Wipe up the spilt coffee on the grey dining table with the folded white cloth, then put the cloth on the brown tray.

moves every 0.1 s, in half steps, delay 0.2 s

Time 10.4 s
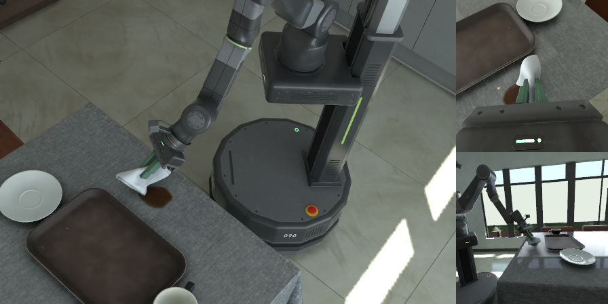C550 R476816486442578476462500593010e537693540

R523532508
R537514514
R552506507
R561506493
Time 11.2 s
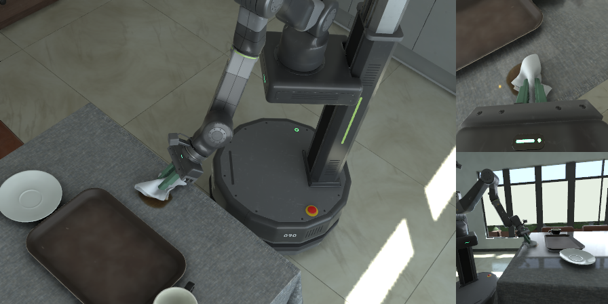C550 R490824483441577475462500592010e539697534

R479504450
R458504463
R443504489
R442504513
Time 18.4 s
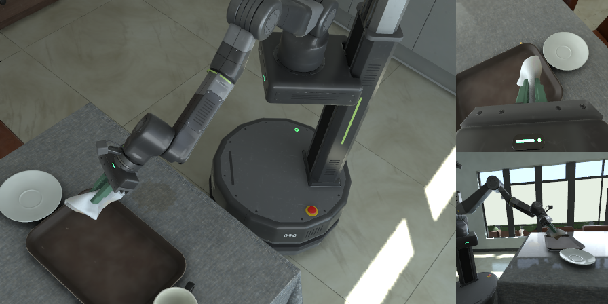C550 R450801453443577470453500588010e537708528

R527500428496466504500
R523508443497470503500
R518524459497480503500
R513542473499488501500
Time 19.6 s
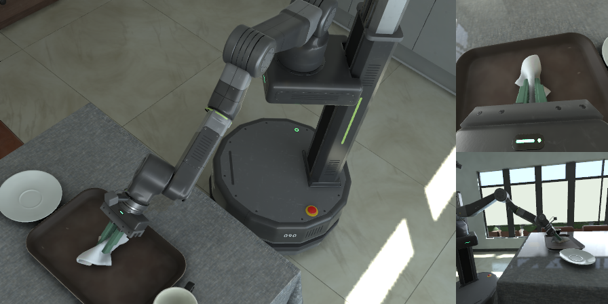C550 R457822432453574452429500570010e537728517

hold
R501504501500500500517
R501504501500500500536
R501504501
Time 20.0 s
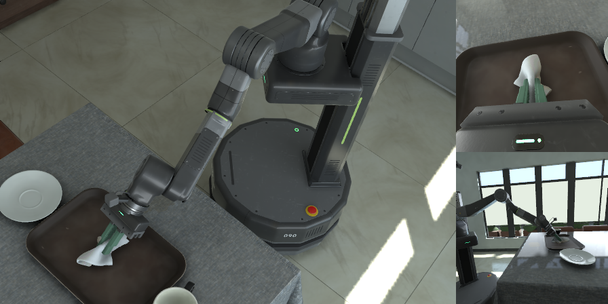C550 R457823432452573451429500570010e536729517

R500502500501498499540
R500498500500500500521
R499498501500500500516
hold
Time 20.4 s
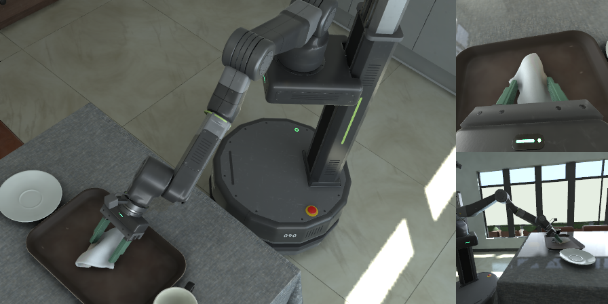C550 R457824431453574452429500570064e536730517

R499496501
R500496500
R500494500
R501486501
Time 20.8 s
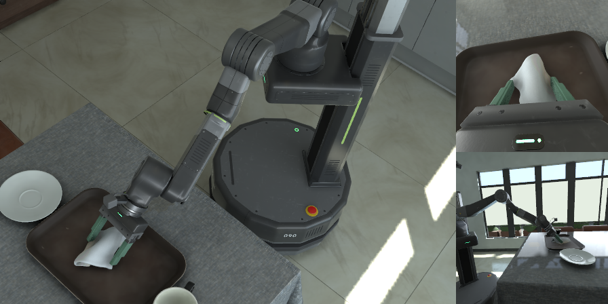C550 R457824431453574452429500570078e536730517

R503474503
R504456504
R506440506
R516430516
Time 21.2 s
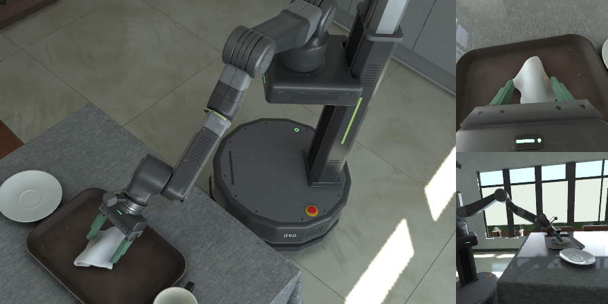C550 R457820431453574452429500570078e536728517

R527428527
R538426538
R547428547
R547434547
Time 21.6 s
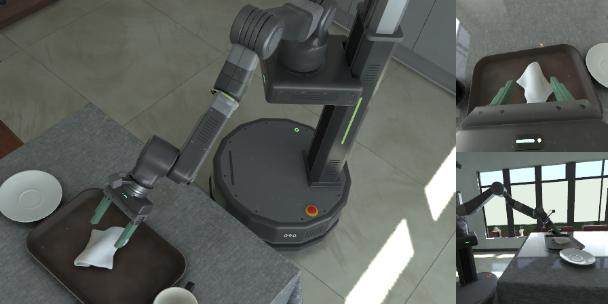C550 R460806435453574451429500570078e539716521

R540446540
R528462528
R517476517
R508490508
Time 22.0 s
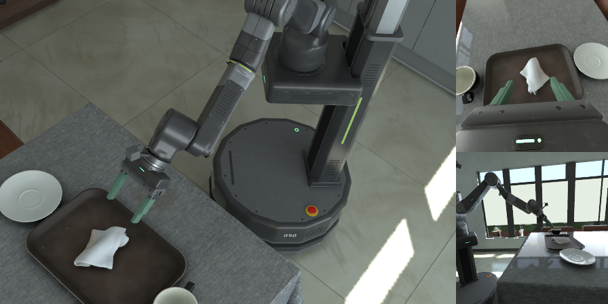C550 R468794443453574451429500570078e546699529

R504496504
hold
hold
hold
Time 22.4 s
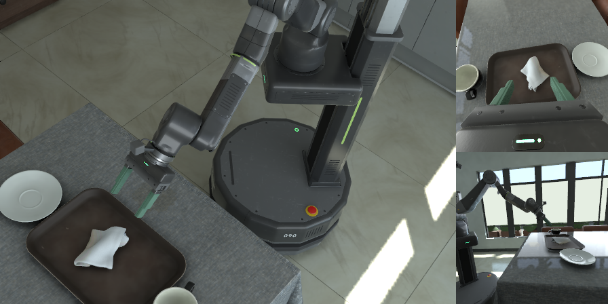C550 R471791446453574452429500570078e547695531

R501498501
hold
hold
hold
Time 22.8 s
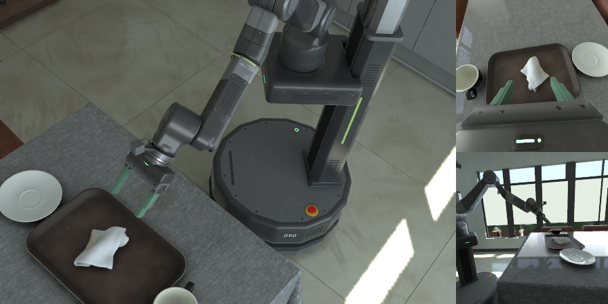C550 R471791446453574452429500570078e547695531

hold
hold
hold
hold
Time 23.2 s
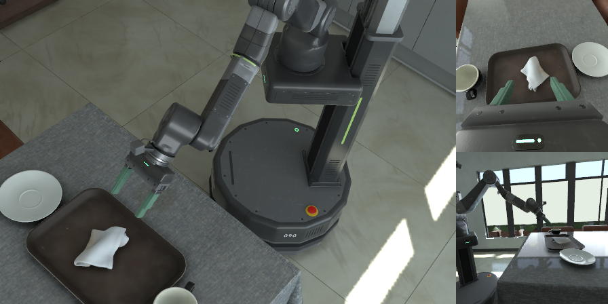C550 R471791446453574452429500570078e547695531

hold
hold
hold
hold
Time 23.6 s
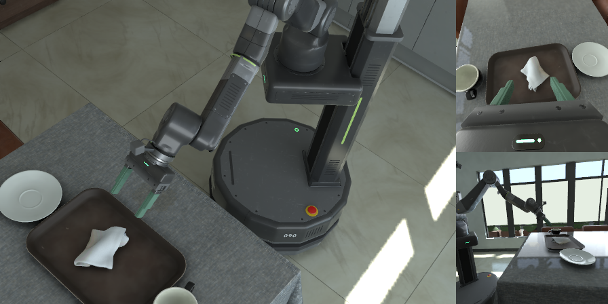C550 R471791446453574452429500570078e547695531

done
